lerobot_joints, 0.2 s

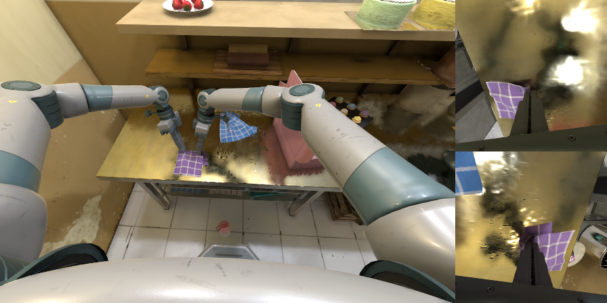R joints 79 -5 -106 58 112 -68 -30, 579 163 30, -31 24 -92, -95 3 32, 3. L joints 82 39 -109 80 -68 71 124, 588 243 31, -32 -24 -92, 95 -3 -32, 2. Torso joints 777. Base. Head 3 54. Camera 131 6 672, 58 3 -82, 5 -100 0
{"right_j1.pos": 78.9, "right_j2.pos": -4.7, "right_j3.pos": -106.3, "right_j4.pos": 57.9, "right_j5.pos": 112.5, "right_j6.pos": -67.7, "right_j7.pos": -29.9, "right_grip.pos": 2, "left_j1.pos": 82.0, "left_j2.pos": 39.2, "left_j3.pos": -108.9, "left_j4.pos": 80.1, "left_j5.pos": -68.0, "left_j6.pos": 71.3, "left_j7.pos": 124.1, "left_grip.pos": 1, "t1.pos": 777.4, "forward.pos": 0.0, "left.pos": 0.0, "turn_left.pos": 0.0, "pan.pos": 2.9, "tilt.pos": 54.3}

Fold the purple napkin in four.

{"right_j1.pos": 82.4, "right_j2.pos": -2.0, "right_j3.pos": -107.4, "right_j4.pos": 68.6, "right_j5.pos": 108.8, "right_j6.pos": -63.4, "right_j7.pos": -22.1, "right_grip.pos": 0, "left_j1.pos": 84.7, "left_j2.pos": 43.2, "left_j3.pos": -109.5, "left_j4.pos": 89.4, "left_j5.pos": -71.8, "left_j6.pos": 68.0, "left_j7.pos": 129.5, "left_grip.pos": 0, "t1.pos": 777.4, "forward.pos": -0.1, "left.pos": -0.1, "turn_left.pos": 0.0, "pan.pos": 2.8, "tilt.pos": 54.3}
